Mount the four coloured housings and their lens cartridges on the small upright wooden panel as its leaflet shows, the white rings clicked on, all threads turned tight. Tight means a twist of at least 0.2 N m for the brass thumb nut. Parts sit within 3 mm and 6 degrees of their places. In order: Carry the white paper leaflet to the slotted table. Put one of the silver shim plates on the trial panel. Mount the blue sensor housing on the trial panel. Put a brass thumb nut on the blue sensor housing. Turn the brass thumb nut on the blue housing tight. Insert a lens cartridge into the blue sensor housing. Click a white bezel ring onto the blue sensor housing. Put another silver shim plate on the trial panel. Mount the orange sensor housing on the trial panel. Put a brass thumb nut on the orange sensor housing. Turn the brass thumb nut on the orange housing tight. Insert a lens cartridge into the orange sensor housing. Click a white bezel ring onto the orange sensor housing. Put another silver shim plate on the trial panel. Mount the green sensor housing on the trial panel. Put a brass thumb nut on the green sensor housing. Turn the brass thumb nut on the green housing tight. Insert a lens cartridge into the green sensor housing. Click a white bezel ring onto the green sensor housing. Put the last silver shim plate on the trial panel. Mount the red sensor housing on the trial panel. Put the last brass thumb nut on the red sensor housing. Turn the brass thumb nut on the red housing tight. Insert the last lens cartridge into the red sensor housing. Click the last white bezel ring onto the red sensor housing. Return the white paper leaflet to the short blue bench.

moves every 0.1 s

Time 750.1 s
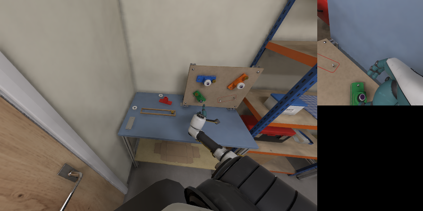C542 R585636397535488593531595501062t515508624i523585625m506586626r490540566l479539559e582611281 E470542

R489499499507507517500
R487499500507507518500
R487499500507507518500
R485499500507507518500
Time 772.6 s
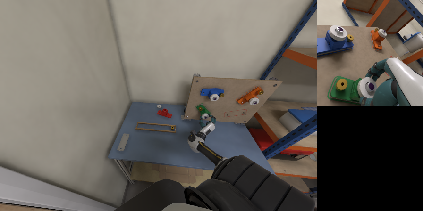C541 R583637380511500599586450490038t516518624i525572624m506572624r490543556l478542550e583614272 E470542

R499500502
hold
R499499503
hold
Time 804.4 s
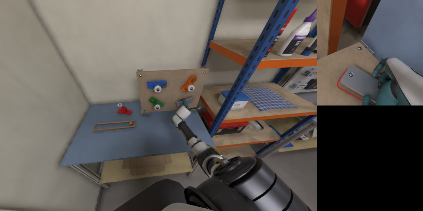C542 R553638421503494600535594504027t517519607i516577609m506545563r490543556l478541551e554619296 E470542

R499498505
R498498505
R498498505
R499498505
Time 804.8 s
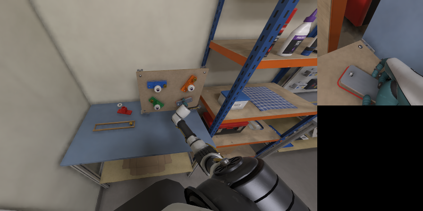C542 R552638424503495600535594504027t517519607i516577609m506545563r490543556l478541551e552618298 E470542

R499498505
R499497505
R499498504
hold
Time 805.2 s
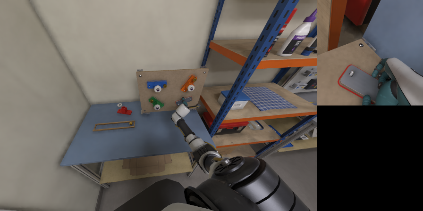C542 R552638426503495600535594504027t517519608i517577609m506545563r490543556l478541551e551617300 E470542

R499497502
hold
hold
R499499500500500500500
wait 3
R499498499500500500500
hold
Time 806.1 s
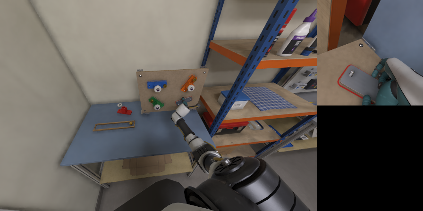C542 R552638426503495600535594503027t517519608i517577609m506545563r490543556l478541551e551617300 E470542

hold
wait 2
R499498500t499508498i501490497
R500498501501500500500t500499500i500499500
R500497502t500498501i500502504
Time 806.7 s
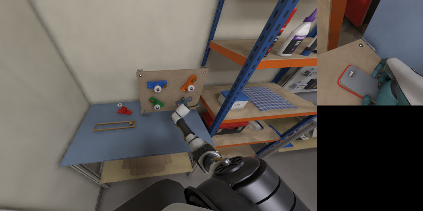C542 R552639426503495600535594503028t517518608i517577608m506545563r490543556l478541551e551617300 E470542

Rt500497502i500503506
Ri500503506
hold
R499497502i500503503
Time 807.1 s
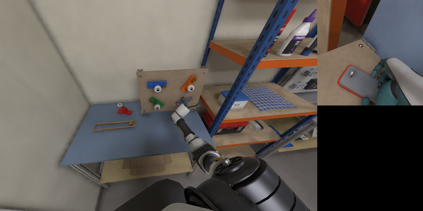C542 R552638426503495600535594503032t517515610i516579614m506545563r490543556l478541551e551617300 E470542

hold
R499498502i500504502
hold
R500498500
R500498497i499505502
R501498491
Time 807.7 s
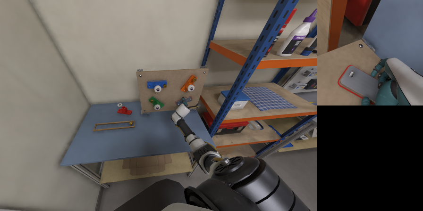C542 R552638425503495600535594503033t517515610i516582616m506545563r490543556l478541551e551617299 E470542

R501498481
R502498473t499498502i500498497m500499503r500499502l500500501
R503498467i500497496m500499507r500497504l501497503
R503498473t499498501m500498507r500498506l501498505
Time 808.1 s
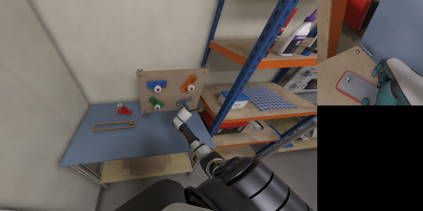C542 R553638415503495600535594504034t516513611i516581613m506543568r490541559l478539553e558620292 E470542

R501498485i499500499m500500506r500499503
Rm500500504r500500502
Rm500501503r500500502l500500502
R499499500m500500502
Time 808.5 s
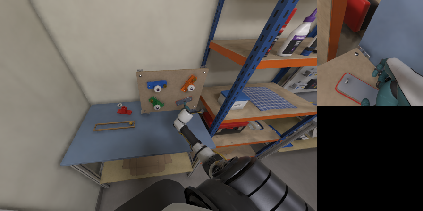C542 R553638413503495600535594504034t516513611i515581612m506544573r490540563l478539557e560620289 E470542

Rr500500502l500500502
Rr500500502
Rt500499501i500501501m500500501l501500501
Rt501495506i501507507m500501512
Rt502488511i503516512m499511532
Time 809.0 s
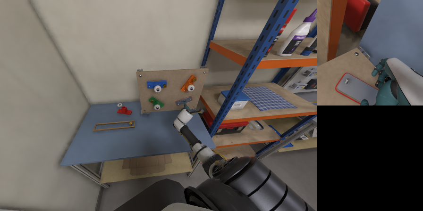C542 R553638413503495600535594504041t516509615i515587618m506543582r490540565l479539559e560620289 E470542

Rt500481511i506520510m499539546r500500501
Rt498482505i506512504m501559536l500500501
Rt500488501i506503501m501544517
Rt499495499i503503500m501525502
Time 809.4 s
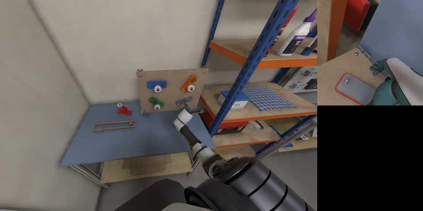C542 R553638413503495600535594504096t516488623i523603625m506598626r490540566l479539560e560620289 E470542

Rm500510499
Rm500506500
hold
hold
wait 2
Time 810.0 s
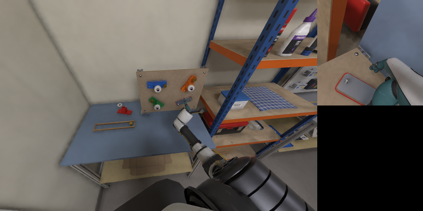C542 R553638413503495600535594504096t515488623i523604625m506606626r490540566l479539560e560620289 E470542

R501495484499502503500t500514502i500491501m500491500
R503491470498504506500t500516502i500488501m500488500
R503485461496508510500t500514501m500489500
R500481462495510514500t500509500m500489500
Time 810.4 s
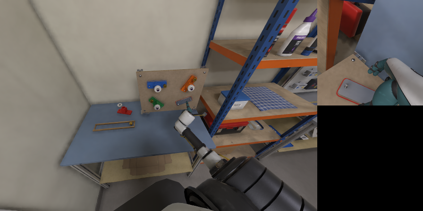C542 R555635402510499599526597498073t515504625i523592626m506594626r490540566l479539560e566620283 E470542

R496479466494512516500t500502500i501494499m500495500
R492481470493512516500t500503499i501498499m500495499
R488481474493512515500i500498500m500496500
R485481477493512515500t500501500i500499500m500498500
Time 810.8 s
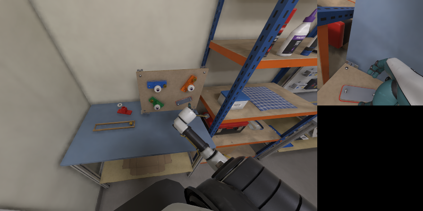C542 R553628391524511596504599487064t515508624i524589626m506587625r490540566l479539560e571618282 E470542

R481481480493512516500t501511500i499492500m500493500r500500498l500500498
R479483483493512516500t500503500i500500499m500499500r499500500l500500499
R476484487494512516500t500498500i500500499r500500501l500500501
R474485490494512516500i500502500l500500501
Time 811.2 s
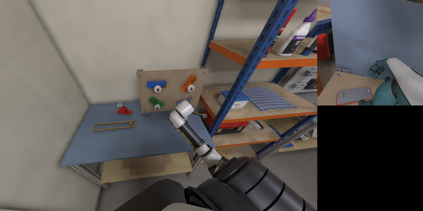C542 R545623384535526590481596480060t515511625i524586625m506585625r490540566l479539560e565619286 E470542

R472486493494512516500
R471487495493512516500
R470488498493512515500
R469490500493512515500
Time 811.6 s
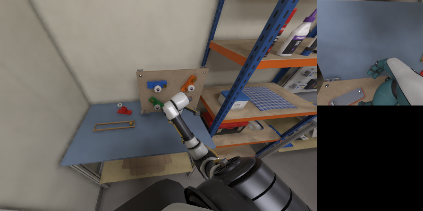C542 R535619382542542581458588477062t515508625i523586625m506585625r490540566l478539560e552621293 E470542

R467491502494512516500
R466493504494512516500
R466494507494511515500
R466496508493511515500
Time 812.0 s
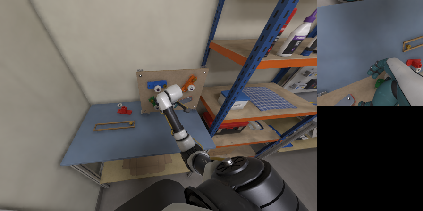C542 R522618384543557570437574478062t515508625i523586625m506585625r490540566l478539560e537619301 E470542

R466498510494511516500
R468499510494511515500
R479499507496507510500
hold
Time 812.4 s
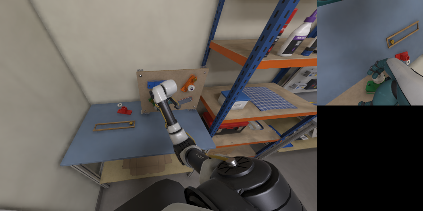C542 R512619387541569560423561482062t515508625i523586625m506585625r490540566l478539560e529615306 E470542

hold
hold
hold
hold
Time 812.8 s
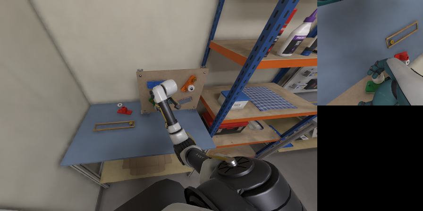C542 R512618387541569560423561482062t515508625i523586625m506585625r490540566l478539560e529615306 E470542

B505505500
B512513501
B521523501
B530532501
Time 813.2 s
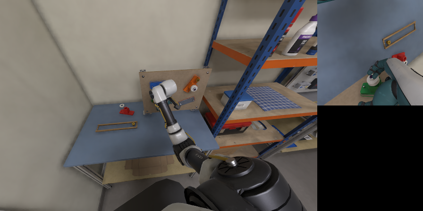C542 R510618387540569560423561482062t515508625i523586625m506585625r490540566l478539560e528615306 E470542

B537539502
B541544502
B544547502
B545548502
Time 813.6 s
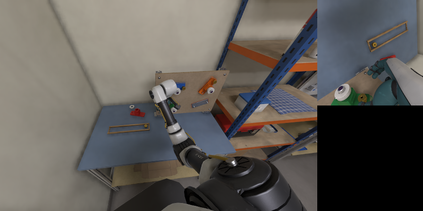C542 R512618387541569560423561482062t515508625i523586625m506585625r490540566l478539560e532615305 E470542

B543547503
B540543502
B535537502
B529531502
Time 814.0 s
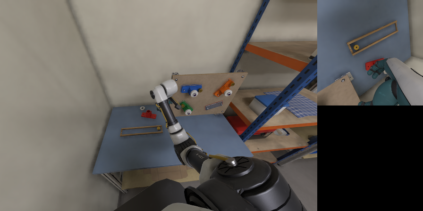C542 R513619387541569560423561481062t515508625i523586625m506585625r490540566l478539560e533615306 E470542

B521522501
R502498498 B512512500
hold
hold
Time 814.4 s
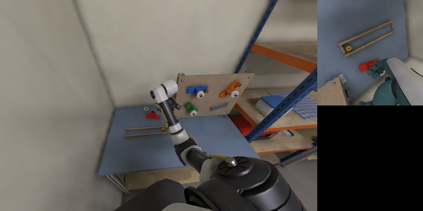C542 R513618387541569560423561482062t515508625i523586625m506585625r490540566l478539560e532615306 E470542

hold
hold
hold
hold
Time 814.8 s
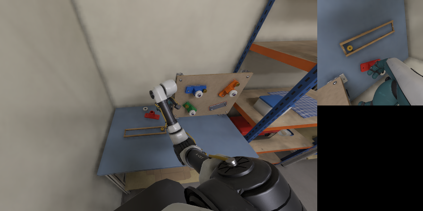C542 R512619387541569560423561481062t515508625i523586625m506585625r490540566l478539560e529615306 E470542

hold
hold
hold
hold
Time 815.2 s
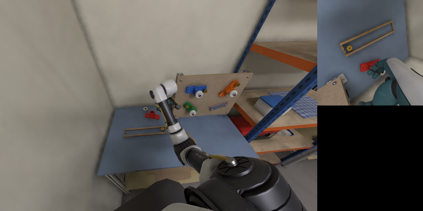C542 R512619387540569560423561481062t515508625i523586625m506585625r490540566l478539560e529615306 E470542

hold
R487500505498504505500
R476503511495509511500
R469505516494511515500
